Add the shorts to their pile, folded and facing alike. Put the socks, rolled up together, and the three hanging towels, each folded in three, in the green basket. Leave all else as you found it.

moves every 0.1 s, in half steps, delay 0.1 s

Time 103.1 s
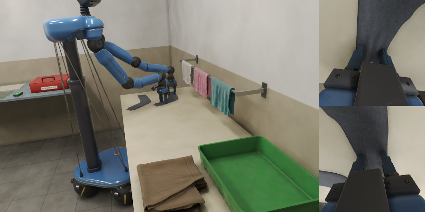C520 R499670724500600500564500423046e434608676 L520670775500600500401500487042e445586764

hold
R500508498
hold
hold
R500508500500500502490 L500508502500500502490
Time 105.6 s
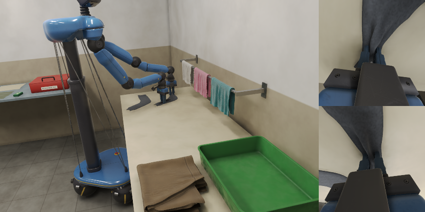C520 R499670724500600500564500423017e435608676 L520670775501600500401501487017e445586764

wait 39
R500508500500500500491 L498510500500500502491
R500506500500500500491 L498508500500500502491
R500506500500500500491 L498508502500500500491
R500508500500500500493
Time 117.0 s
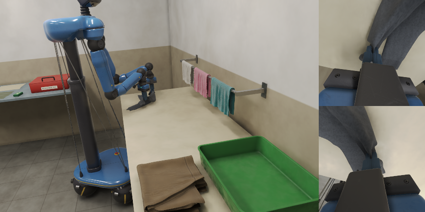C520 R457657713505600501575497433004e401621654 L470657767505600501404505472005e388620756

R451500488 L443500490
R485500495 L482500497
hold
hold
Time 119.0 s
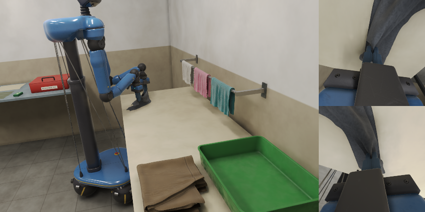C520 R448657711505600501576497435004e398622650 L460657765505600501405505470005e381621755

hold
hold
hold
R484502489500498502500 L486502487511500504500
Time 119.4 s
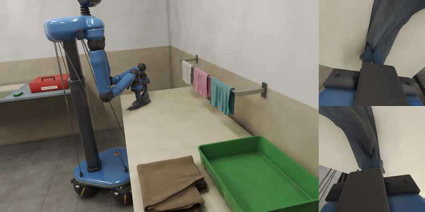C520 R448657711505600501576497435004e398622650 L460657765505600501405505470005e381621755

R467504478499498504500 L472502475523498510500
R464504475499500504500 L468504474527498511500
R469506478497500504500 L471504479527500509500
R478508486497498506500 L478506488525500510500
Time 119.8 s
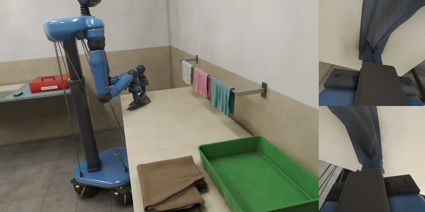C520 R441658706502600500576499435004e393621645 L453658760498598520405504470005e378621753

R487510496 L487508496523498510500
R492512501500500502500 L496510499
R496512501 L500512500500500502500
R500514502 L500514502492500499500
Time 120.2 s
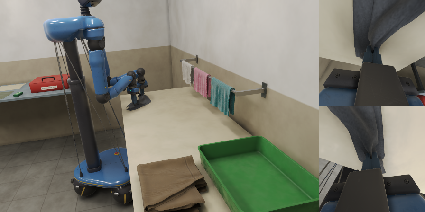C520 R439661706500600500576500435004e393621644 L452660759494596529405503470005e378621753

R501518504 L499516504492500499500
R503520509 L503518507494500499500
R506520511 L506522511494500499500
R512522514 L509524516492500497500
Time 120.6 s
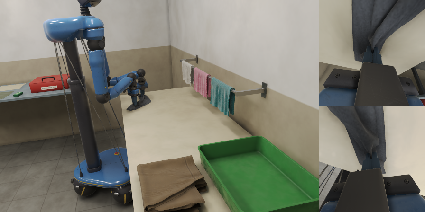C520 R440665708500600500576500435004e393621645 L452664761495597524405502470005e377621753

R515522517 L511522518492500497500
R510514512 L508514514
hold
hold
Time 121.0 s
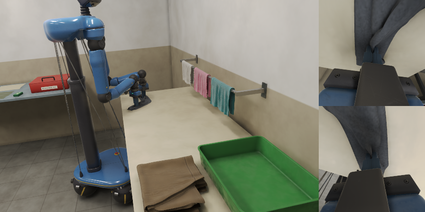C520 R442668710500600500576500435004e395622647 L454668763496598520405502470005e377621754

hold
hold
R500500500500500500511 L500502500488502498510
R498500498500500500526 L500502500478502496525
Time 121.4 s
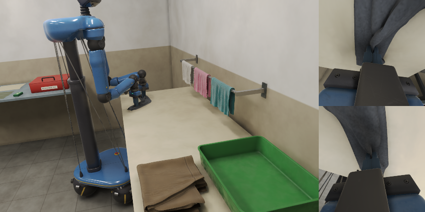C520 R442668710500600500576500435004e395622647 L454668763497599517405502470005e377621754

L500502500474500496500
R498500500500500500539 L500502500475500494538
R500500500 L500500500485500495500
hold
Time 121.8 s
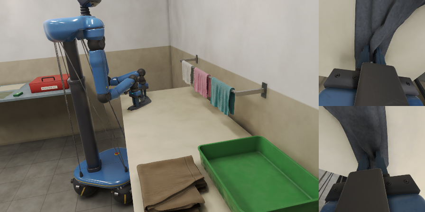C520 R442668710500600500576500435036e394622646 L454668763500600500405500470032e376622754

hold
R500500500500500500513 L500500498500500500513
hold
hold
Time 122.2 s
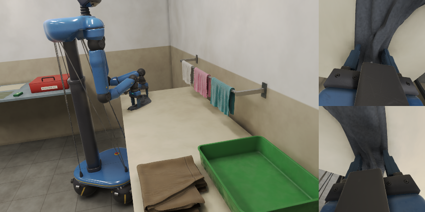C520 R442668710500600500576500435056e394622646 L454668763500600500405500470056e376622754

hold
R500498500 L500498502
R502492500 L499492504
R502486498501500496500 L497486504
R505476497 L495476507
R507464497501500496500 L492466511
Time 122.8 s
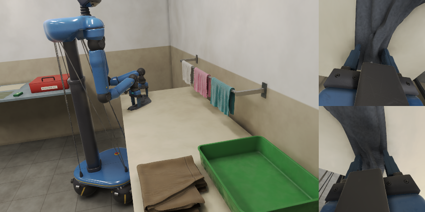C520 R442666709502600500576499435056e394622646 L454666764500600500405500470056e375622754

R509456497501500494500 L491456515
R507454497 L491454517
R504470499500500498500 L494470511
hold
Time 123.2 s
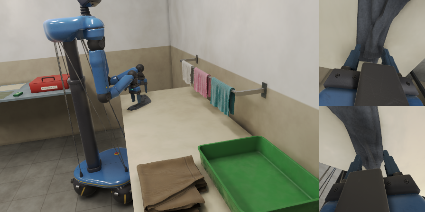C520 R444657709505600501576497435056e395622647 L452657767500600500405501470056e376621754

hold
hold
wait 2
R502500500
hold
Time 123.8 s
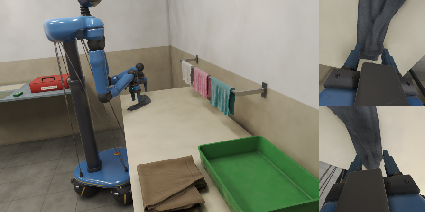C520 R444657709505600501576497435056e395622647 L452657767500600500405500470056e376621754

hold
hold
R511498496501502496500 L499500504500486500500
R522496492503504492503 L497500508500470500500
R526494488503504492500 L496500510500466500500
